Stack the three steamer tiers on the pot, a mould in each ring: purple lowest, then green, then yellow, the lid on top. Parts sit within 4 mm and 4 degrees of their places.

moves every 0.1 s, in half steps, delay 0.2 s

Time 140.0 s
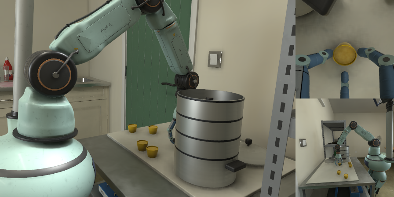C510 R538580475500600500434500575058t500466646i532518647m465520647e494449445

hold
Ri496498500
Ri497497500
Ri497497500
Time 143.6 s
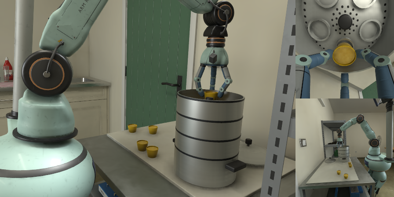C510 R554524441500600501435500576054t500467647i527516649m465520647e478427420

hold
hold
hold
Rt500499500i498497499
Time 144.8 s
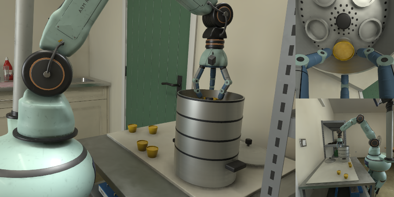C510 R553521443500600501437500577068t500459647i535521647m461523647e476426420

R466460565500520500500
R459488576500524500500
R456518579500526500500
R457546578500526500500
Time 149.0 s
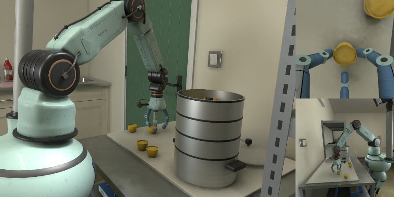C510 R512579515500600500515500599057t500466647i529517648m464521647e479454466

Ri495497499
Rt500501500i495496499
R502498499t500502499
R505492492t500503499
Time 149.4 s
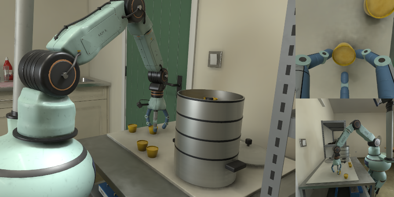C510 R512579515500600500515500599055t500465647i526516648m464521647e479454466

R509482485500502500500t500504498
R518464472500504500500t500505499
R525446458500506500500t500506499
R529434446498506501500
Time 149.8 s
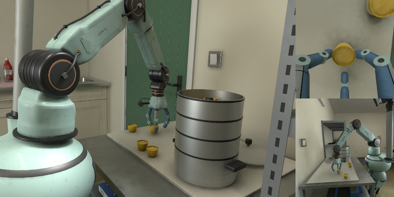C510 R514575512500600500516500599054t500466646i525516648m464521647e479450462

R535428439498508501500
R538424437500508500500
R539424435500508500500
R537424436497508499500
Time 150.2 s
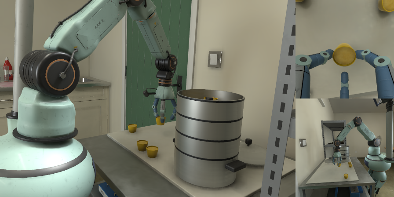C510 R522560499500600501521499598054t500467646i525517648m464521647e478440450

R536426438497508499500
R538424437500508500500
R538424437500508500500
R537424436498508501500
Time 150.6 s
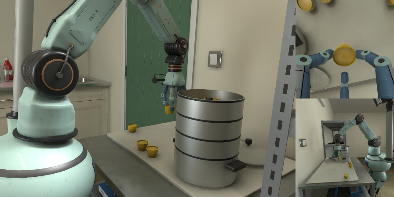C510 R530543485500600501528499596054t500467646i525517648m464521647e475431438

R536426438498508501500
R539424439497508499500
R538424437497508499500
R537428436500508500500
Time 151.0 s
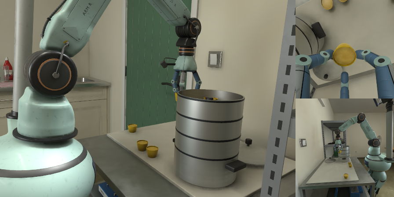C510 R539526471500600500533500594054t500467646i526517648m464521647e472426429

R540428433500508500500
R541444431498510501500
R543462427498510501500
R547484422499510498500
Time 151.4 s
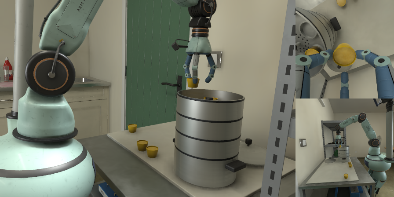C510 R547511456500600500540500592054t500467646i526517648m464521647e471424423

R548504416499510498500
R550520415500510500500
R550528415500510500500
R543530427497510499500
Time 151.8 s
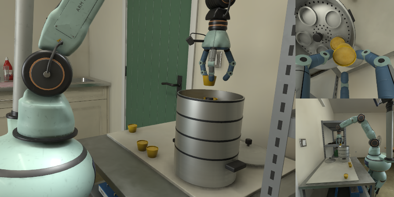C510 R558511438500600501546500589054t500467646i526517648m464521647e477426418

R535528439497508499500
R523522459499506498500
R514514477
R506508491
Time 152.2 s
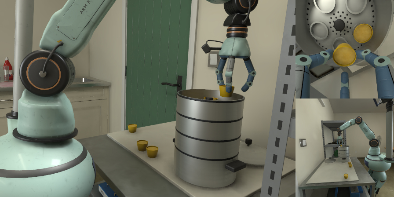C510 R566517424500600500552500586054t500467646i526517648m464521647e483429414

hold
hold
hold
R497516499
R496534500
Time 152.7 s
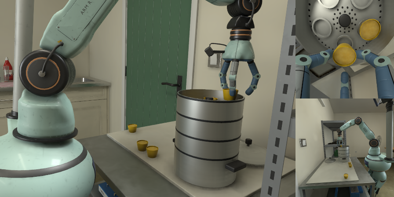C510 R567518423500600500552500585054t500467646i526517648m464521647e484430414

R497540499
R499536498
R499526498
R500518500
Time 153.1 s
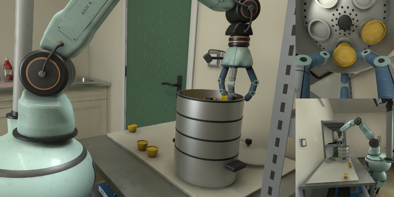C510 R566524423500600500552500585054t500467646i526517648m464521647e486431414

hold
R500502500
hold
hold
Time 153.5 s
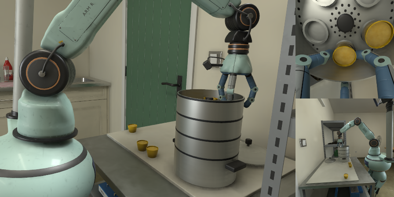C510 R566528423500600500552500585054t500467646i526517648m464521647e486431414

Rt500499500i498498499
R500498500t500499500i499500500
R500496500t500498500i502501500m498501500
R500492500t500497500i504502500m496502500
R500484500t500493500i512506499m494503500
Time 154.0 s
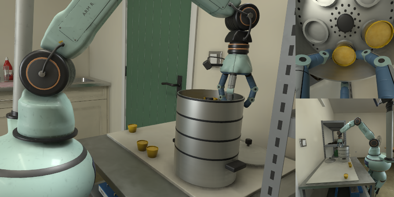C510 R566527423500600500552500585055t500465647i526517648m464521647e486431414

R498472501t500494500i510504499m498501500
R496454505i507502499m503499500
R493442512500502500500t500499500i502500499m505498500
R479442526500504500500m504498500
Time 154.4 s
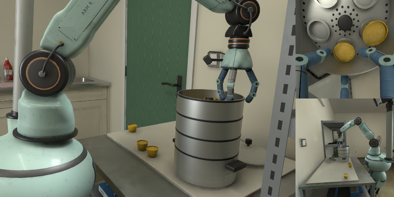C510 R566521424500600500552500585069t500459647i536521647m460523647e484430414

R463454543501506502500
R447474562501508502500
R439494575500510500500
R430504583500512500500
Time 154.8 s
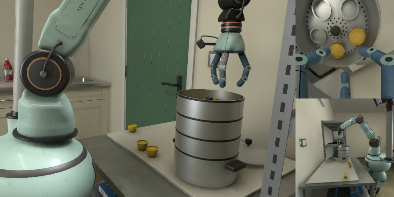C510 R558511432500600500556500583067t500459647i536521647m464521647e476425416

R428508584500512500500
R432518579501512502500
R435530576501512502500
R440542572501510502500
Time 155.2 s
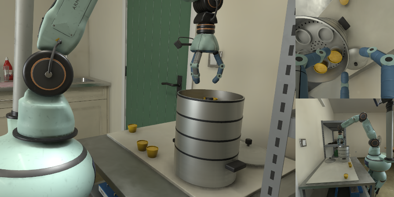C510 R543513451501600500563500577067t500459647i536521647m464521647e467421420

R440554570501508502500
R440562570501510502500
R442564568502510499500
R444564567502508499500
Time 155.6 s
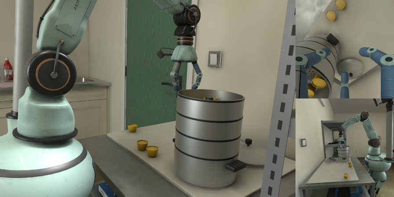C510 R529525466500600499569501572067t500459647i536521647m464521647e465422425

R442566566501508502500i500499500
R445564566501510502500
R444564567503510501500
R442566568503510501500
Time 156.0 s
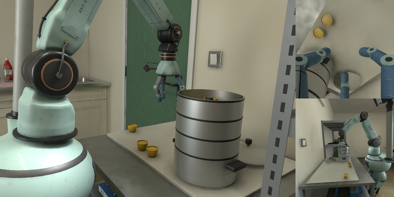C510 R517539481500600499574501567066t500459647i536521647m464521647e466425433

R442564566500510500500
R442564566500508500500
R444564567503508501500
R444566567503510501500
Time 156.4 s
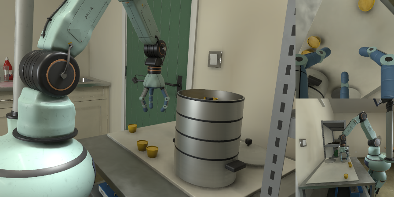C510 R504553496500600499579500561066t500459647i536520647m464521647e467431446

R445564566503510501500
R450558559500508500500
R458548549500506500500
R469534537503504501500
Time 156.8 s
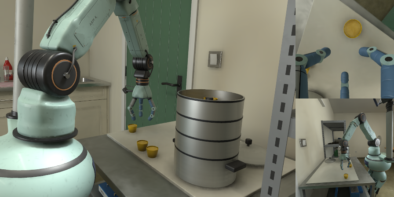C510 R492567510500600499583500556066t500459647i536520647m464521647e467439459

R482522524503504501500
R491510508
hold
hold
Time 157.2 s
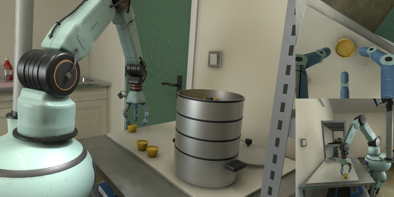C510 R487573516500600500585500553066t500459647i536520647m464521647e466444465

hold
R503516501
R503530501
R501532502
R500524500
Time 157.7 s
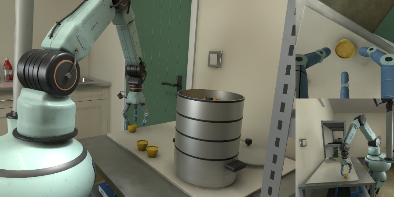C510 R487575516500600500585500553066t500459647i536520647m464521647e467446466

R500514500
hold
hold
hold
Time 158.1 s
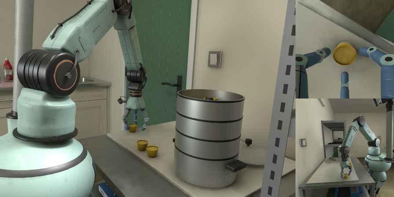C510 R487580516500600500585500553066t500459647i536520647m464521647e467448468

Rt500506500i497499501
hold
Rt500506500
Ri497498500
Ri496498500
Ri496498500
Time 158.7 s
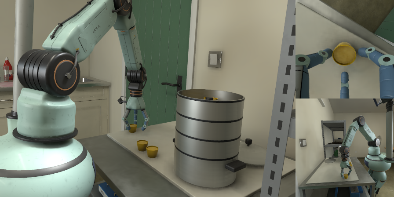C510 R487580516500600500585500553061t500465647i533519648m464521647e467448468

Ri496498500
Ri496498500
Ri496498500
Ri496497500
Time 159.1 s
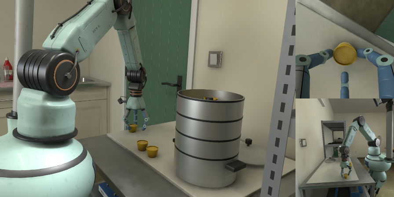C510 R487580516500600500585500553057t500466647i529517648m464521647e467448468

Ri496497500
Rt500501500i497496500
R501498497t500502500
R505492492t500503499i498497499
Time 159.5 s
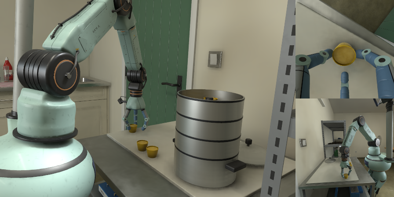C510 R487580516500600500585500553055t500465647i526516648m464521647e467448468

R511482484500504500500t500505499
R518464469500508500500t500505498
R526450452500510500500
R536436441500512500500
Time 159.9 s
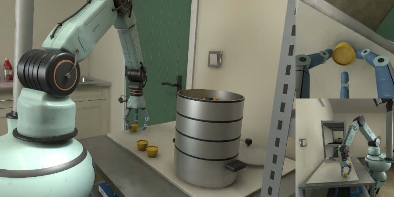C510 R489577513500600500586500552055t500466647i526516648m464521647e468444464

R540430433500514500500
R541426431498514501500
R543426430498514501500
R541426431497514499500
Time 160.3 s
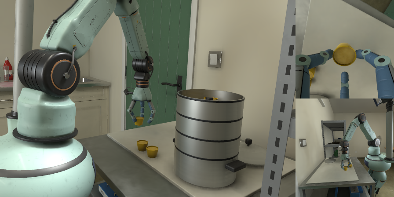C510 R497562500500600501590500543054t500467646i526516648m464521647e467432449

R541426431497516499500
R541426431499516498500
R543426430500514500500
R543426430498514501500
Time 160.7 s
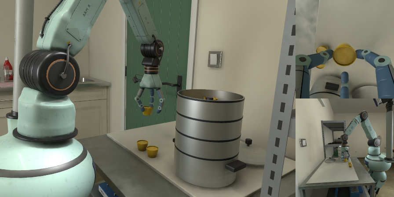C510 R506546484500600500595500533054t500467646i526516648m464521647e463424434

R544426431497516499500
R542428432497514499500
R543426430498514501500
R544430429498516501500
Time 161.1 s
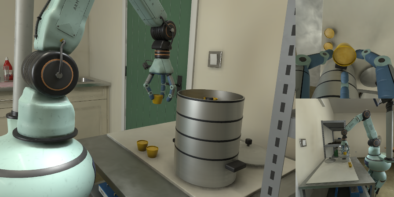C510 R515529469500600500598500522054t500467646i526516648m464521647e458419422

R547434425499516498500
R547446422499516498500
R551456417497518499500
R555472415497518499500
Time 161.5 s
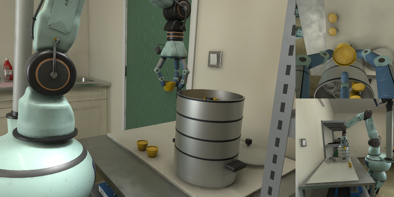C510 R525514453500600501599500510054t500467646i526516648m464521647e454417416

R556486409498518501500
R555498408498520501500
R556506407499520498500
R556512409499520498500
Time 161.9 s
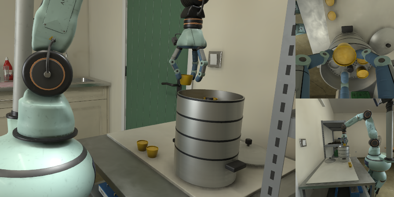C510 R537509433499600501600501496054t500467646i526516648m464521647e459418413

R553520413497518499500
R546528423497516499500
R536532441499512498500
R523528462499508498500
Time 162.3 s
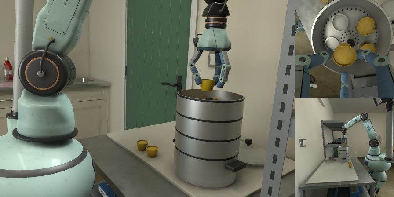C510 R548512413499600500598501482054t500467646i526516648m464521647e468421410

R513522480
R506512491499502498500
R502504499
hold
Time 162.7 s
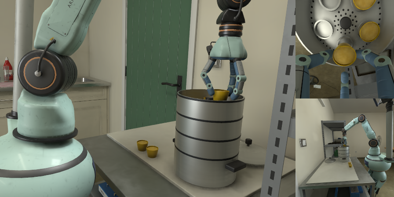C510 R553518406500600500597500477054t500467646i526516648m464521647e473423408

hold
R498518501
R498536501
R500540500
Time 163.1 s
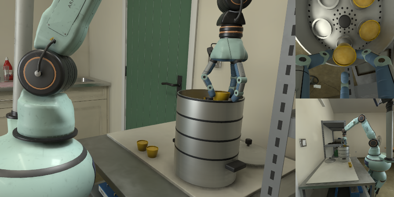C510 R553518406501600500597499477054t500467646i526516648m464521647e473423408

R499534498
R499526498
R500518500
hold
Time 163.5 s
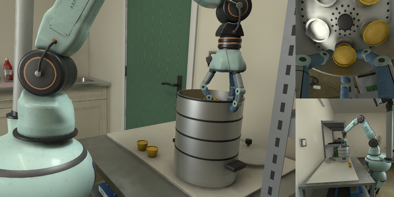C510 R553526406500600500597500477054t500467646i526516648m464521647e476424408

hold
hold
Rt500499501i498497500
R500498500t500499500i499499500
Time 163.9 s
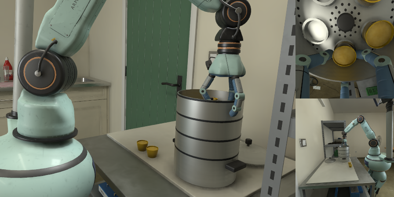C510 R553528406500600500597500477054t500467646i526516648m464521647e476424408

R500496500i501501500m499501500
R500494500t500498499i503502499m497502500
R500484500t500496500i505503500m495503500
R500472500t500494500i511505499m497501500
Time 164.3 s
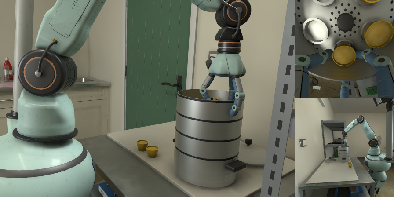C510 R553527406500600500597499477057t500465646i527517648m463521647e476424408

R498452504i508503499m501499500
R493436507500502500500i505502499m504498500
R478438521500506500500i501500499
R462450537501512502500
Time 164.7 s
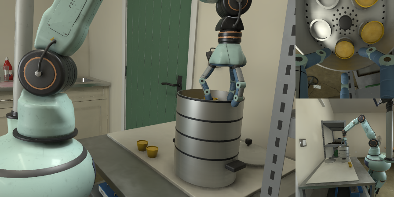C510 R552517407501600500597499476068t500459646i536521647m462522647e471422408

R445468555501516502500m501499500
R432488568500520500500
R425498575498522501500
R420502575501522502500
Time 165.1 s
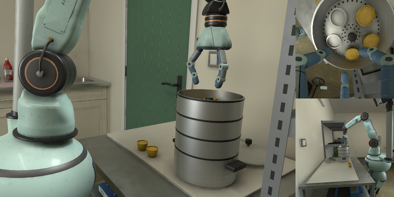C510 R541510418501600500594499465066t500459646i536521647m464521647e459418411

R422510574501522502500
R427518571501522502500
R434534564501518502500
R441554557501516502500
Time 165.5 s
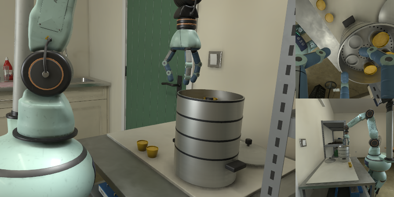C510 R524512434500600499586499449066t500459646i536521647m464521647e447415411

R454574546503514501500
R459590540503512501500
R462598537501512502500
R463598536500510500500
